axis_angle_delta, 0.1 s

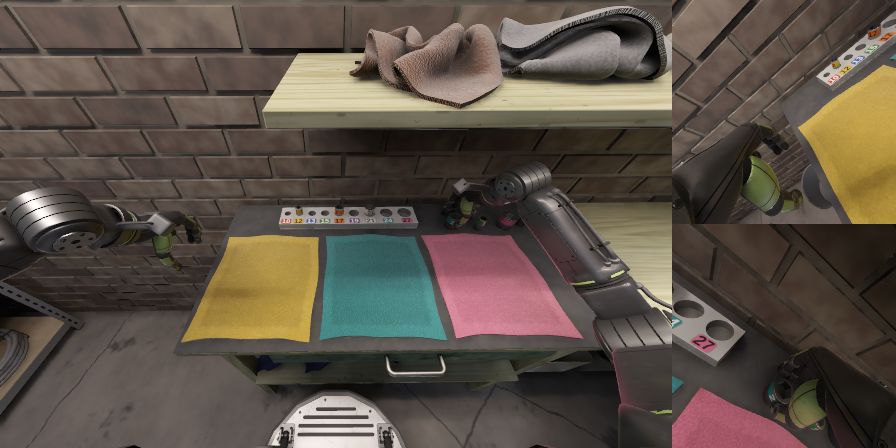R 566 -340 836, 0 1 -100, 100 -1 0, 27, tips 15 26 124, 24 68 125, 7 68 125, -10 40 60, -21 40 54. L 407 329 888, 0 1 -100, -100 1 0, 60, tips 15 -9 124, 24 -84 125, 6 -84 125, -10 -40 66, -22 -39 60. Base. Head 0 45. Camera 102 0 1277, 71 0 -71, 0 -100 0

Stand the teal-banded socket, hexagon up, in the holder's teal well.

right position: 0.0 0.0 0.2; gripper: 1.3; thumb: 0.2 1.6 -0.4; index: -0.1 -0.9 -0.2; middle: 0.0 -0.8 -0.3; ring: 0.0 0.0 -0.2; little: 0.0 0.0 -0.1
left position: 0.0 0.0 0.0; gripper: 6.0; thumb: 0.0 0.0 0.0; index: 0.0 0.0 0.0; middle: 0.0 0.0 0.0; ring: 0.0 0.0 0.0; little: 0.0 0.0 0.0
base: 0.0 0.0 0.0
head: -0.1 0.0
